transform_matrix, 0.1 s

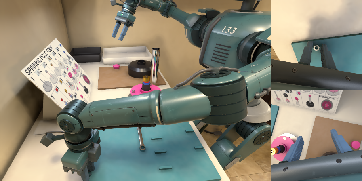R 474 -303 273, 46 21 -86, 43 -90 1, 66. L 608 271 23, 0 1 -100, -40 -92 -1, 21. Base. Camera 517 580 477, -14 -85 -52, -99 16 0
right matrix: 0.780 0.426 0.458 0.474 0.371 -0.905 0.209 -0.303 0.504 0.007 -0.864 0.273; gripper: 0.066
left matrix: 0.918 -0.396 0.001 0.608 -0.396 -0.918 0.006 0.271 -0.002 -0.006 -1.000 0.023; gripper: 0.021
base: 0.000 0.000 0.000

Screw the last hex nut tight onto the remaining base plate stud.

right matrix: 0.780 0.426 0.458 0.474 0.371 -0.905 0.209 -0.303 0.503 0.007 -0.864 0.273
left matrix: 0.919 -0.395 0.001 0.608 -0.395 -0.919 0.006 0.271 -0.001 -0.006 -1.000 0.023; gripper: 0.000
